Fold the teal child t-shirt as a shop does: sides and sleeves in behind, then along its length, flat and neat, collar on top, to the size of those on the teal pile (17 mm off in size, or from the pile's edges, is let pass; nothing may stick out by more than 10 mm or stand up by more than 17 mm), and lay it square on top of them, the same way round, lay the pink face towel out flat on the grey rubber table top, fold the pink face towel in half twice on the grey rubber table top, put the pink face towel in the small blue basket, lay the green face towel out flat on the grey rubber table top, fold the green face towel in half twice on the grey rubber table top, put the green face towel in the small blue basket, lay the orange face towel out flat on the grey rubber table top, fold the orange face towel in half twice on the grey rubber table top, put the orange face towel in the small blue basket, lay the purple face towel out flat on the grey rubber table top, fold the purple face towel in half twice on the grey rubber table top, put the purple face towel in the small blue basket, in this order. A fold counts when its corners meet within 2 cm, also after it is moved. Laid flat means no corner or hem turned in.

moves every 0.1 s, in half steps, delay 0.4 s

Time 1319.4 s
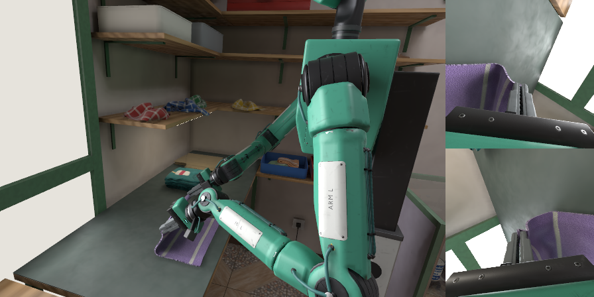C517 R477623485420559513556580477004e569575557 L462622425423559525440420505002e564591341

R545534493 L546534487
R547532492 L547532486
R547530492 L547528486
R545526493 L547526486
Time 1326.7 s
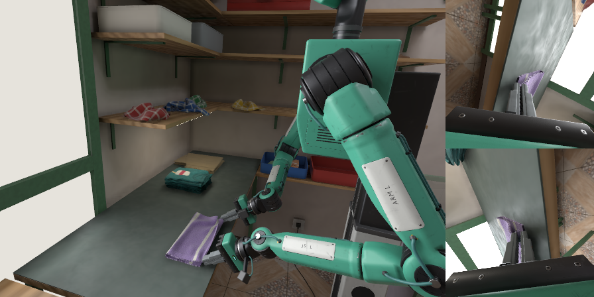C517 R512643475416553514550584479006e591587550 L496643417419553525446416503002e610582348

R520492497
R513494497
R509496498
R504498499e496498501
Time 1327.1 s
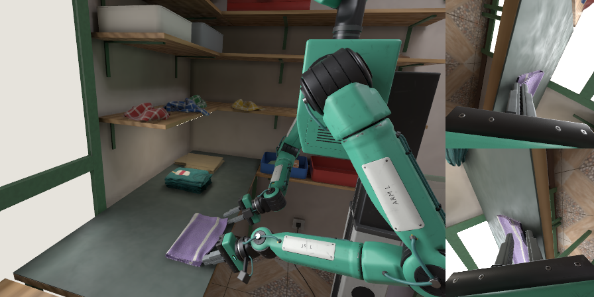C517 R517641474417553514550584480023e593587551 L496643417419553525446416503002e610582348

Re493498501
hold
L502498499500500500512
L504496499
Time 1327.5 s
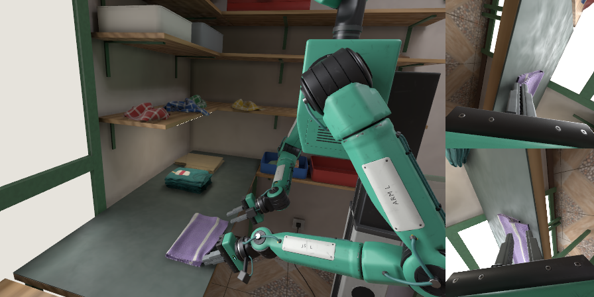C517 R519640474417553514550584480023e595588551 L496643417419553525446416504002e610582348

L508496497498500501506
L514494495
L519492492501500502503
L522492493
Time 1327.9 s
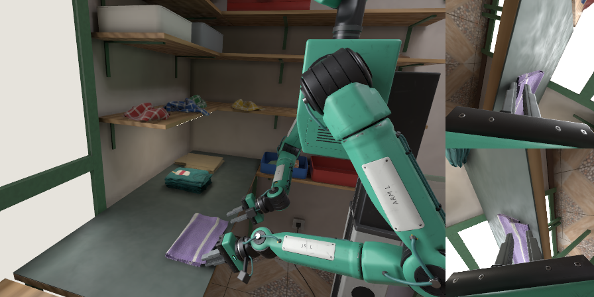C517 R519640474417553514550584480023e594587551 L496643417419553525446416504012e609582348

L522492493500500500500
L516490495
L513490497
hold
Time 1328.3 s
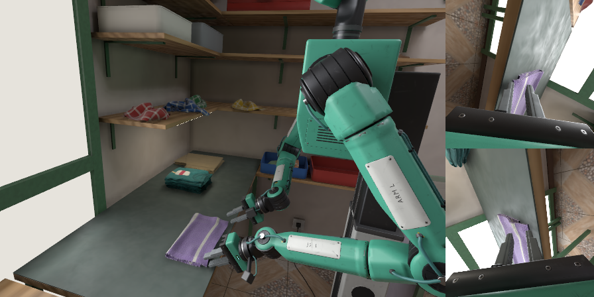C517 R519640474417553514550584480023e594587551 L499641416419552525447416503021e613580348

hold
L502498499
hold
hold
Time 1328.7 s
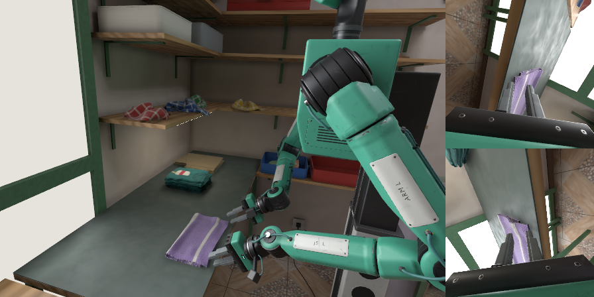C517 R519640474417553514550584480023e594587551 L502640415419553525447416504021e616578348

hold
R494486499498500494497 L494488502498502494497
R487476500496502488500 L485476507496502485500
R476476501494502479497 L474476512494504476497
R466482501493502472500 L468482517492506471500
R455488504495500468497 L460490524489506470497
R449496507495500468500 L454496528487504470500
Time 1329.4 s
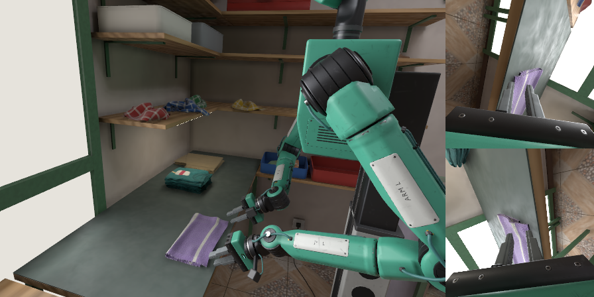C517 R519640474417554514551584480023e594587552 L502639415419553525446416504021e614578345

R446500509497500470497e436482496 L451498531487504470497
R446502509497500467500 L452500530487504470500
R449504507497500467497 L454506526487504470497
R454510503495500468500 L457512523487504470500
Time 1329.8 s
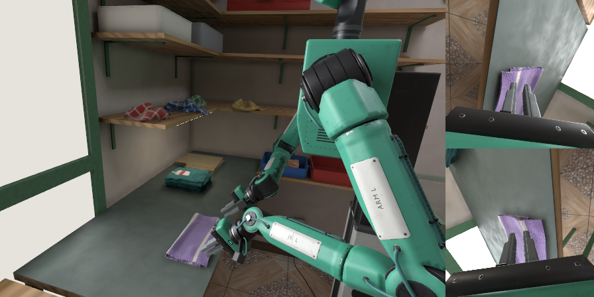C517 R513636474428568512564573476014e587585553 L496635418431568524432427510012e591583334

R456520502495502468497 L460520521485504471500
R457526503497502470500 L465524520486504473500
R467524503498500474500 L473524514490502477500
R480518503496500482500 L483518508493500485500
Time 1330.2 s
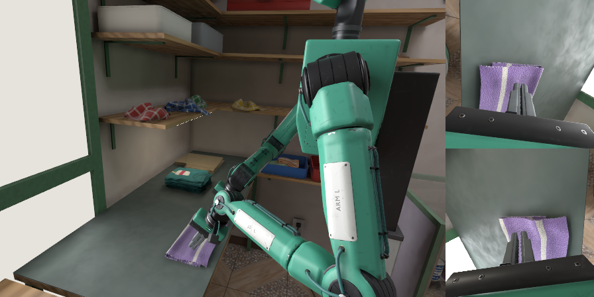C517 R499636476449585510582552475006e574581551 L484636425451586517417449520001e567591341

R493508501498500491500 L495508504497500492500
R500500500 L501500502
hold
hold
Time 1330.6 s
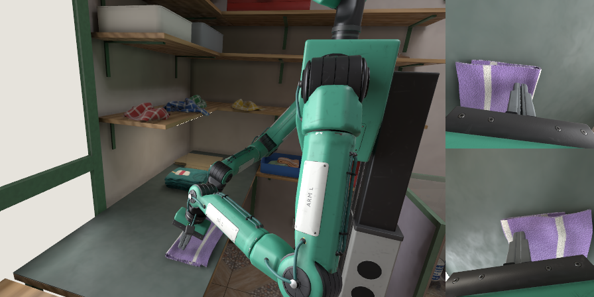C517 R489642477469595508591532473000e563579545 L476641429470595509409469527001e551594351

R501506502 L500504500
R501514502 L500510500
L503508500
hold
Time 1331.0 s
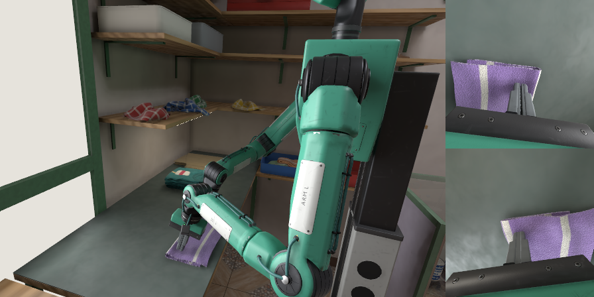C517 R488643477473596508592528473000e562579544 L475642429474596508408472527001e549595353

hold
R501500502
hold
hold
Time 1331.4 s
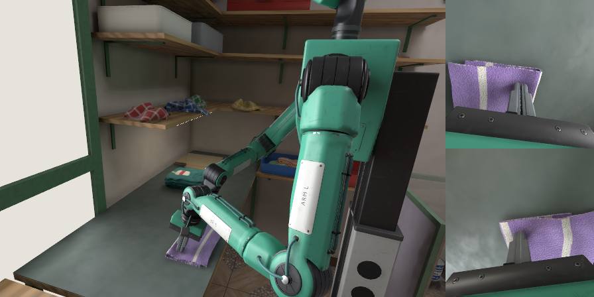C517 R488645477473596508592528473000e562579544 L475644429474596508408472527001e549595353

R497500502 L498500501
R491500505 L494500502
R486498505 L492498503498500501497
R485498504 L492498503
R488500504 L492500503500500500500
R490500503 L492500503
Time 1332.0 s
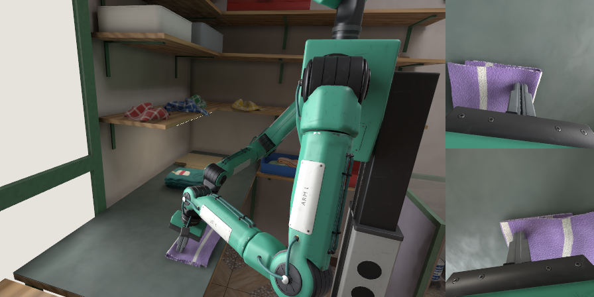C517 R488645477473596508592528473000e562579544 L474644429474596508408472527001e549595353

hold
hold
R501500502 L500498500
hold
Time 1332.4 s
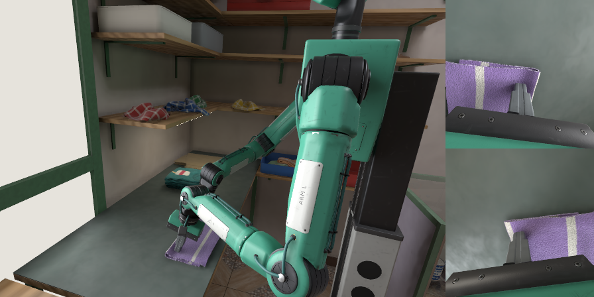C517 R485645478473596508592528473000e560578543 L472644430473596507408472527000e548595355

R501498502 L502496499
R504486502500502500500 L503486498
R511474501500502500508 L509474495500500500510
R527472499498500497500 L521472488503500498508
R544476498494500492511 L535476480504500495511
R559482497491500489500 L548482473504500492500
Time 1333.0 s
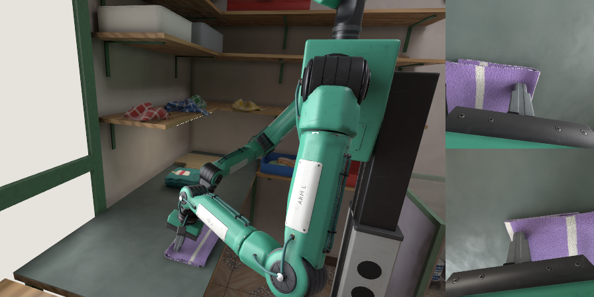C517 R484645478473596508592528473000e560578543 L472644430473596508408472527000e547595355

R566488494490500490507 L553488471504500492509e535490467
R563496494490500490500 L555496470504500492500e540490466
R559502492490498490506 L555502473504502492505e537488466
R558508493491498489500 L550508473504502492500
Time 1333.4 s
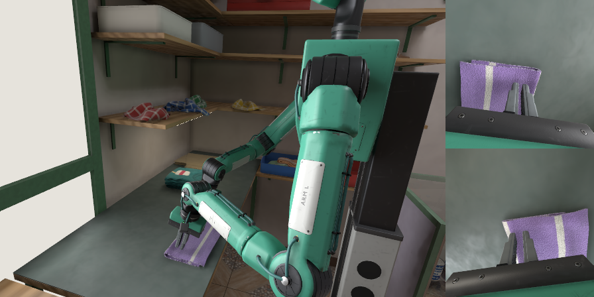C517 R489640478476597506593524472012e562578546 L476639427475597509407474527006e549594351

R555514493491500489503 L550512476504500492500
R543514494492500493500 L541512481504500495500
R531510494494500495500 L530510487502500496500
R518506496 L515506493
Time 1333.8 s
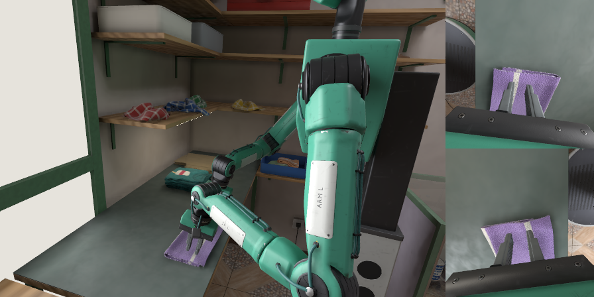C517 R503639477484599498594515471025e570579551 L487638421481597512406479527020e557591343

L506502498500500500503
hold
hold
hold
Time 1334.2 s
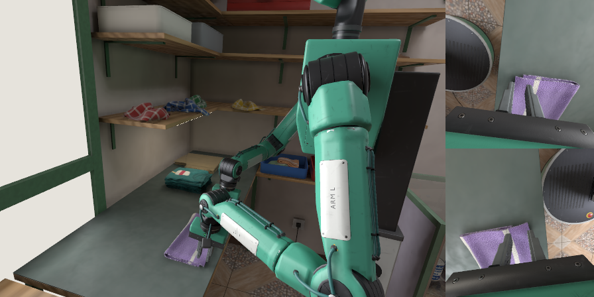C517 R512641475490599493595508470028e575581553 L496640417486598515405482526020e564589337

hold
R503508500503496498500 L500504500497496502497
R504518502506492495497 L498512501492494503495
R504520502509492495500 L498514501492494503500
R504518502508492497500 L498514501492494503500
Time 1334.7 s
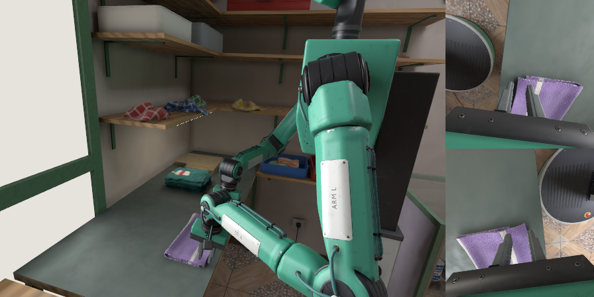C517 R513642475490599492595507470028e576581553 L497641417486598515405482526023e564588337

R503510500505494496500 L501508502495496504500
hold
hold
hold
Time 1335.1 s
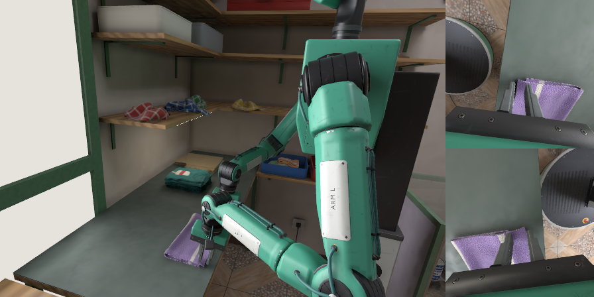C517 R513645476493600496597506475025e574581551 L496643417484598510405482524018e565590339

hold
R503504500 L500500500
L500504500
L500504500
R503504500 L500504500
R503506500 L501504502
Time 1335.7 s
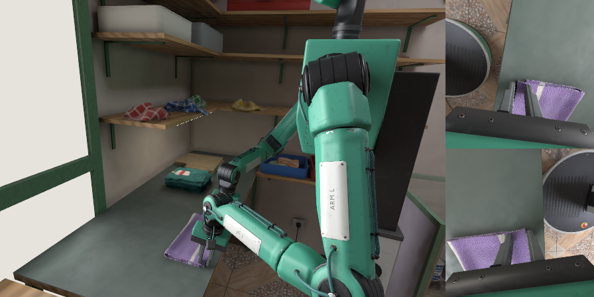C517 R513646476495600498597505477025e572581550 L496644417482598508404481522018e565590340

L501504502
hold
hold
R503504500500500500494 L500502500500500500497
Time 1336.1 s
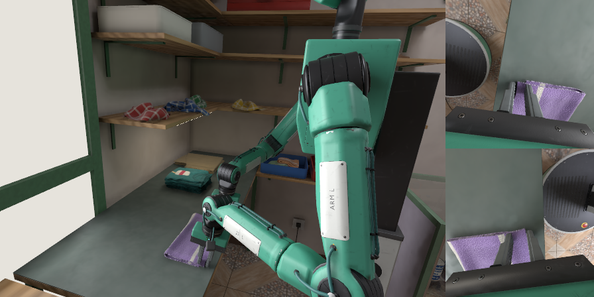C517 R513646476494600498597505477025e572581550 L495645417482598508404481522018e565590340

R500506500 L498502501501500502500
R500506500500500500494 L498502501502500506495
R498504501500500503500 L498504501503500510500
R498504501500500503495 L498502501501500512496
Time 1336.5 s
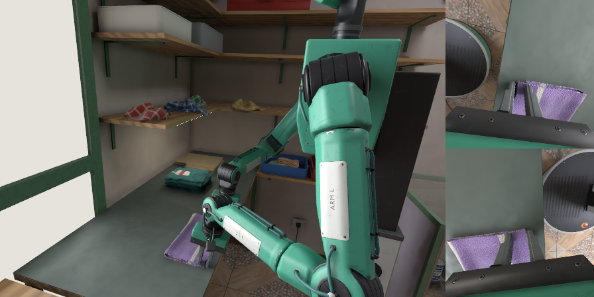C517 R513646476494600498597505477025e572581550 L495646417482598508404481522017e565590341

R497504502500500503500 L496502501504500515500
R496506501501500504497 L494504502505500516497
R494504502502502506500 L496502501501500512500
R496504501502502509497 L494502502501500507500
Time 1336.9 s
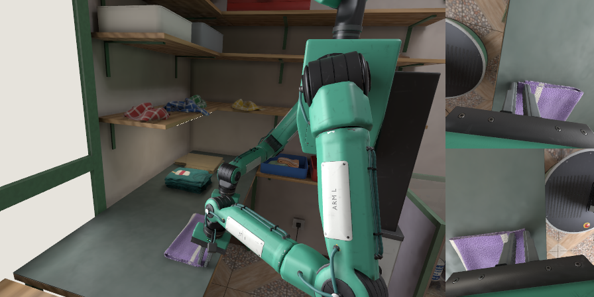C517 R512646476493600499597507477014e572581550 L495646417478597509405476522012e566590340

R496504501501500507500
R498504501501500504500 L498504501501500502497
hold
hold
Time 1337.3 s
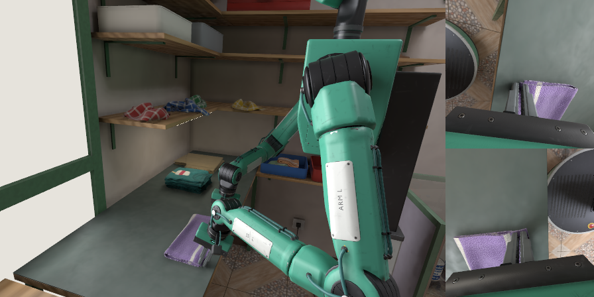C517 R511646476489599500597511477000e573581550 L494646417468594511408466521006e570589338

R498504501 L498504501500500500504
hold
hold
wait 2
R498500501500500503507
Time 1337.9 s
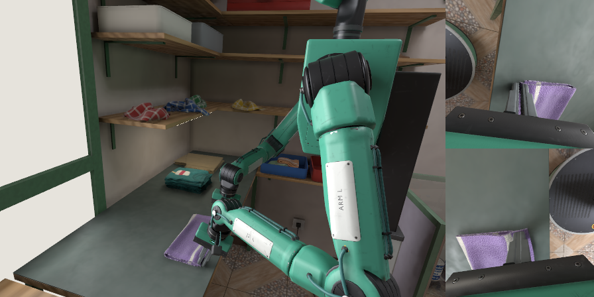C517 R511646476486599500596513477000e573581551 L494646417467594511409465521005e570589338

R500496500501500504519
R507494499501502504500
R514494499500502503505
R513498497
R506504498499500498500
R502508499
